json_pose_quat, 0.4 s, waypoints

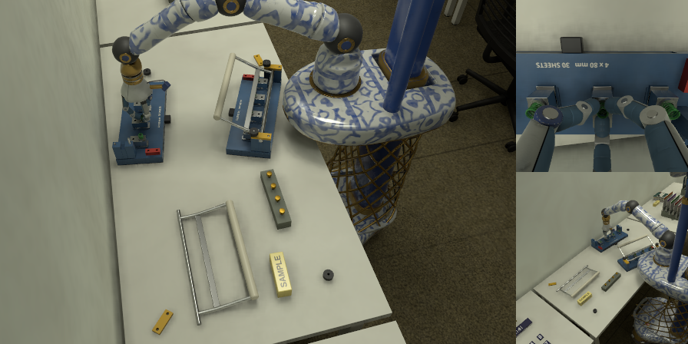R 659 -89 76, 1 0 -100, 64 77 0, 9, tips 0 -11 146, 11 6 146, -11 7 146. Base. Camera 575 1054 1158, -15 -60 -78, -97 25 0
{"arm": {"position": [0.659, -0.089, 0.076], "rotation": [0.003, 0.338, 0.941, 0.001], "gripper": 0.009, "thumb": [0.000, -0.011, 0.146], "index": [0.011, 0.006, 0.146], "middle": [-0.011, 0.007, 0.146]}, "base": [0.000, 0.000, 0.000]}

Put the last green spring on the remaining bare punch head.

{"arm": {"position": [0.658, -0.089, 0.076], "rotation": [0.003, 0.338, 0.941, 0.000], "gripper": 0.007, "thumb": [0.000, -0.012, 0.146], "index": [0.012, 0.006, 0.146], "middle": [-0.012, 0.007, 0.146]}}
